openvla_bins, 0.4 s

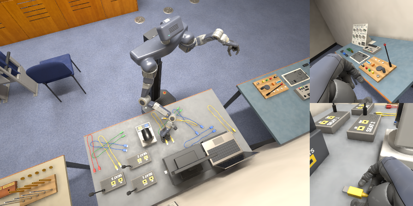R 105 352 1450, 23 85 47, -93 34 -17, 16, tips 15 25 124, 15 68 125, 6 44 74, -10 40 66, -21 39 59. L 682 -424 1355, 33 68 66, -94 17 30, 17, tips 15 -24 124, 15 -69 125, 6 -44 74, -10 -40 66, -21 -39 59. Base. Camera 1477, 0 -43 -90

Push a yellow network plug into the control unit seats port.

128 128 128 128 128 128 31 128 131 127 128 126 128 128 128 128 128 128 128 128 128 128 128 128 128 128 128 128 46 128 128 128 128 128 128 128 128 128 128 128 128 128 128 128 128 128 128
